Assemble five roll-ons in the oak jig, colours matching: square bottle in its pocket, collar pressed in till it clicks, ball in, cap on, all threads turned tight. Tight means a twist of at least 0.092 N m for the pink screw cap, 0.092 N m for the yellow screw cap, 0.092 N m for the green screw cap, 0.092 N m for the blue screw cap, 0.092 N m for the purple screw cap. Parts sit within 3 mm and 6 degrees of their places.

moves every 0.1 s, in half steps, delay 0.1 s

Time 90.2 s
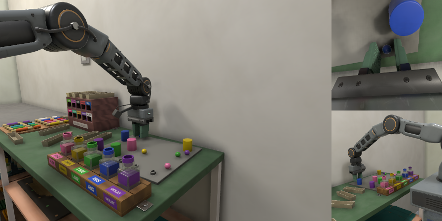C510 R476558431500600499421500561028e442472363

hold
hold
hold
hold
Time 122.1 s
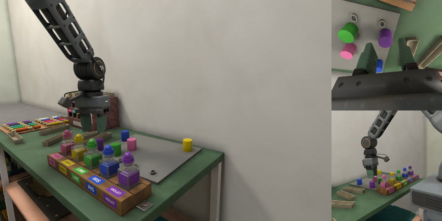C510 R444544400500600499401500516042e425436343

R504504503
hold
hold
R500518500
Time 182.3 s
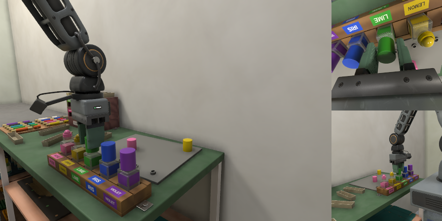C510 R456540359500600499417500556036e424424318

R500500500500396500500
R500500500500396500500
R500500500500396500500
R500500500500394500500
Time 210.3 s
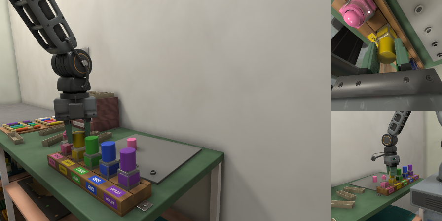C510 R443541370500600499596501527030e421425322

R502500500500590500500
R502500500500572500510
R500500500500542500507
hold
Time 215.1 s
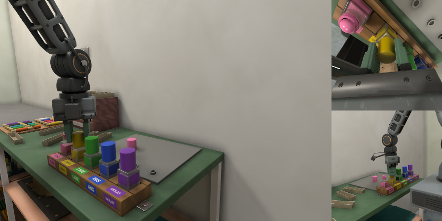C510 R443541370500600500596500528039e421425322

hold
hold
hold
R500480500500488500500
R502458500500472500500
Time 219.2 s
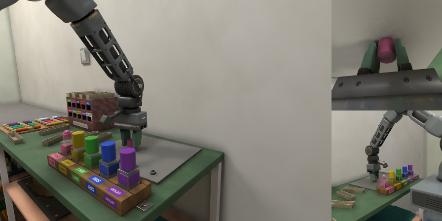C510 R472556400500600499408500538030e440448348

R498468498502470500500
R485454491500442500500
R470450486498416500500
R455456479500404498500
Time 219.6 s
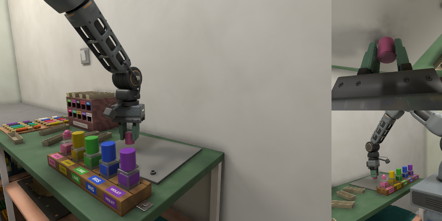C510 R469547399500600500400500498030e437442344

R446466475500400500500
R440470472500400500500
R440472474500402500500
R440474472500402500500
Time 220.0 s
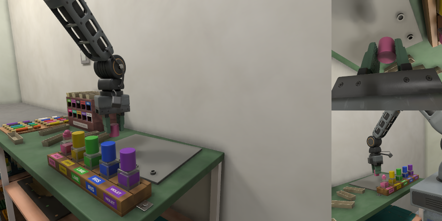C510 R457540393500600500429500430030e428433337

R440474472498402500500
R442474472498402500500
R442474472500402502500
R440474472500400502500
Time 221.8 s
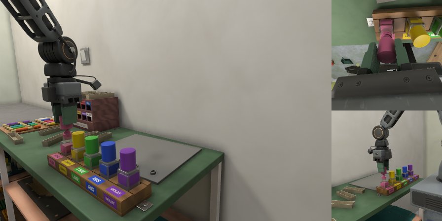C510 R430532380500600499586500450030e415424322

R502510500498500502500
R500510500495500503500
R500510502495500503500
R502512502495500503500
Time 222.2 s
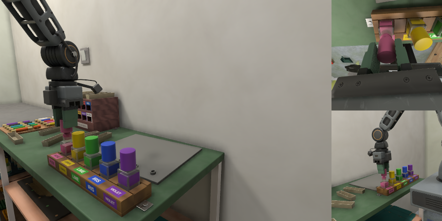C510 R430535380498600496586500450030e416425325

R502510500493500505500
R502508502488500508500
R503504505484500509500
R502506502486500508500
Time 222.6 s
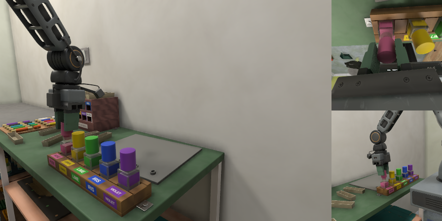C510 R430537381493599489586500450030e418427330

R500506500493500505500
R498506498502500498500
R497506495512500492500
R497504495519500487500
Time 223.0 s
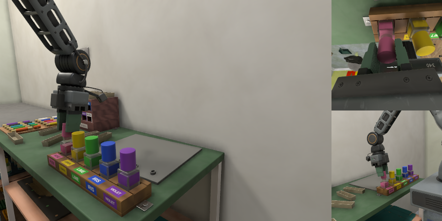C510 R430538381492599486586500450030e418427330

R498504498523500486500
R500506498516500491500
R500508500507500497500
hold
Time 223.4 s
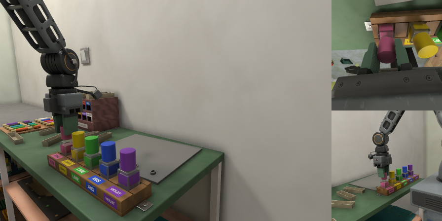C510 R430539380500600499586500450031e416426326

R500502500
hold
hold
R500502500500544500500
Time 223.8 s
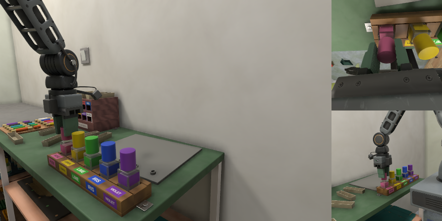C510 R430540380500600500586500450030e416426326

R500502500500588500500
R500502500500604500500
R500502500500606500500
R500502500500606500500
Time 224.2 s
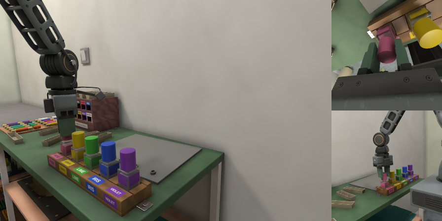C510 R430540380500600500541500409030e416426327

R500502500500606500500
R500502500500606500500
R500502500500606500500
R500502500500606500500
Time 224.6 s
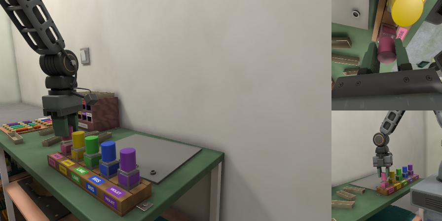C510 R430540380500600500464500407030e416426327

R500502500500606500500
R500502500500604500500
R500502500500604500500
R500502500500606500500
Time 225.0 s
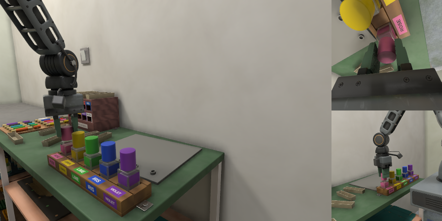C510 R430540380500600500408500460030e416426327

R500502500500606500500
R500502500500604500500
R500502500500604500500
R500502500500604500500
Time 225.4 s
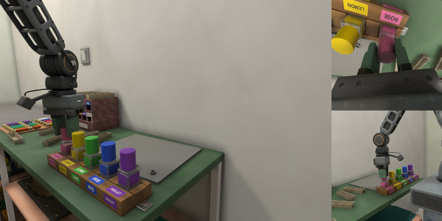C510 R430540380500600500408500538030e416426327

R500502500500604500500
R500502500500604500500
R500502500500604500500
R500502500500606500500
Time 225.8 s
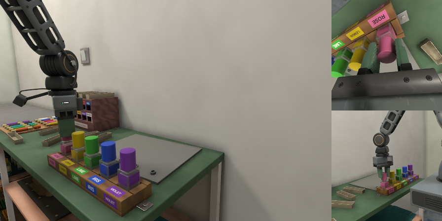C510 R430540380500600500462500593030e416426327

R500502500500604500500
R500502500500604500500
R500502500500606500500
R500502500500606500500
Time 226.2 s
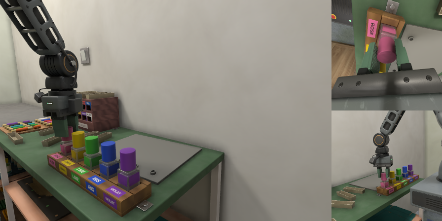C510 R430540380500600499539500592030e416426327

R500502500500604500500
R500502500500604500500
R500502500500602500500
R500502500500590500500
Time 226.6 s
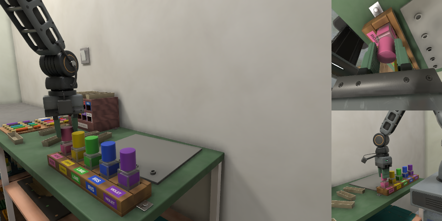C510 R430540380500600499593500536030e416426327

R500502500500572500510
R500502500500542500507
hold
R500502500500502500500
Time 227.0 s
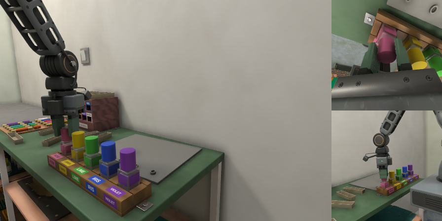C510 R430540380500600499600500493036e416426327

R500500500500492500500
R500500500500456500500
R500500500500418500500
R500500500500400500500
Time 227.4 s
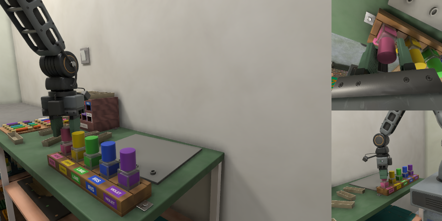C510 R430541380500600499599500516037e416426327

R500498500500396500500
R500498500500396500500
R500500500500396500500
R502500500500398500500
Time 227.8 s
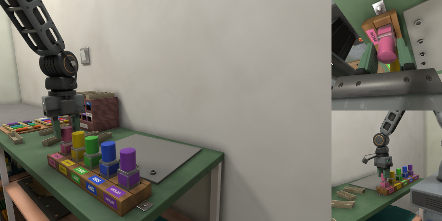C510 R430540380500600500559500581037e416426327

R502500500500398500500
R500500500500398500500
R500500500500396500500
R500500500500396500500
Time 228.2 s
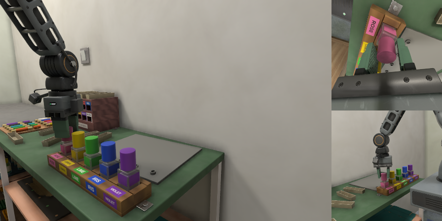C510 R430541380500600500475500597037e416426327

R500500500500396500500
R500500500500396500500
R500500500500398500500
R500500500500398500500
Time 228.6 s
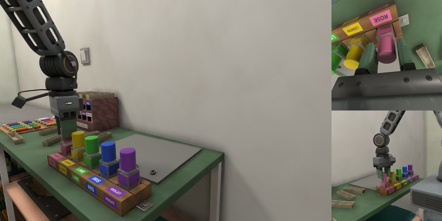C510 R430541380500600500419500559037e416426327

R500500500500396500500
R500500500500396500500
R500500500500396500500
R500500500500396498500
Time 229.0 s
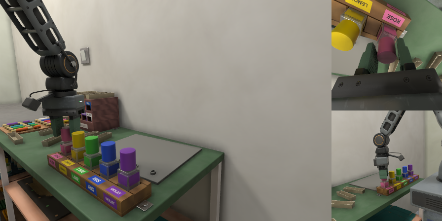C510 R430541380500600500401500484037e416426327

R500500500500398498500
R500500500500396500500
R500500500500396500500
R500500500500396500500
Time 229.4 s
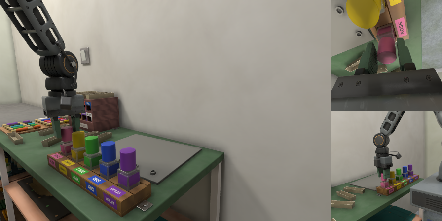C510 R430541380500600500442500419037e416426327

R500500500500396500500
R500500500500398500500
R500500500500400500500
R500500500500410498500
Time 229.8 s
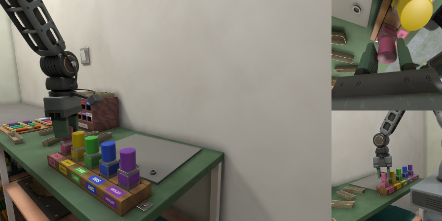C510 R430541380500600500516500401037e416426327

R500500500500428498500
R500500500500460500500
hold
hold
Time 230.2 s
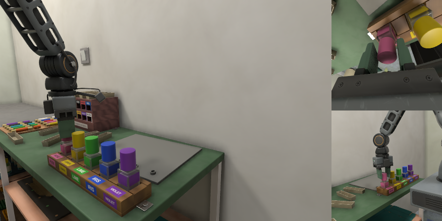C510 R430541380500600500556500417037e416426327

R500500500500500500489
hold
hold
hold
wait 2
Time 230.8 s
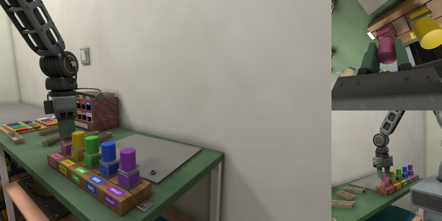C510 R430541380500600500556500417030e416426327

hold
R500498500500500500495
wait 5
R500498498
hold
R500498500
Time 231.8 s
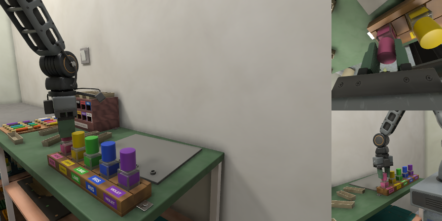C510 R430541380500600500556500417030e416426327

hold
R500498500500508500500
R500498500500544500500
R500498500500582500500
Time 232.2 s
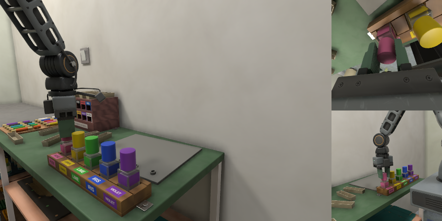C510 R430540380500600500544500410030e416426327

R500500500500600500500
R500500500500602500500
R500500500500604500500
R500498500500604500500
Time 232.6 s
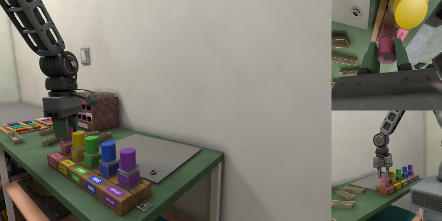C510 R430541380500600499469500405030e416426327

R500498500500604500500
R500498500502602502500
R500500500502602502500
R500500500500604500500
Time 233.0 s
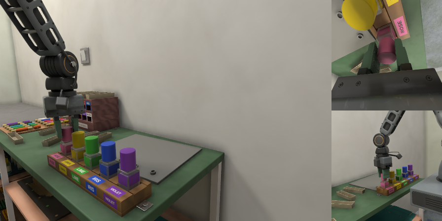C510 R430541380500600500411500455030e416426327

R498498500500604500500
R498498500500604500500
R500498500500604502500
R500500502500602502500
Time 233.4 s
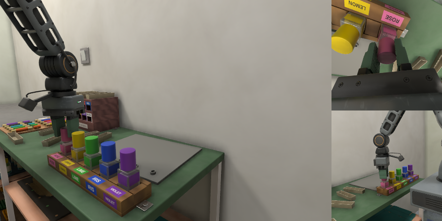C510 R430541380500600499405500532030e416426327

R500500500502602500500
R500500500502604500500
R500498500500604500500
R500498500500604500500
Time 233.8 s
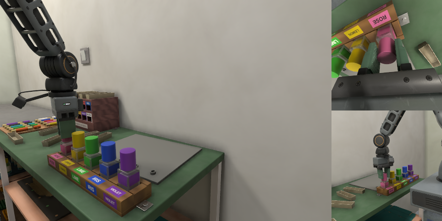C510 R430541380500600499455501589030e416426327

R500498500500604500500
R500498500502604500500
R500500500502604500500
R500500500500604500500
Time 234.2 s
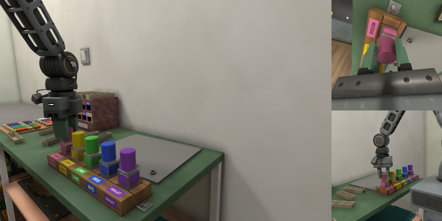C510 R430541380500600500532500595030e416426327

R500500500500604500500
R500498502500602500500
R500498500500602500500
R500498500500600500500
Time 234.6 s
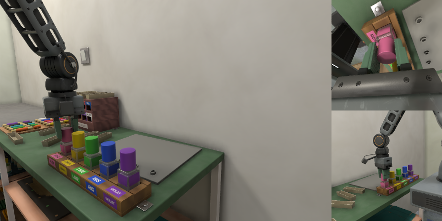C510 R430541380500600499593500536030e416426328

R500500500500590500500
R500500500500572500510
R500498500500542500507
hold
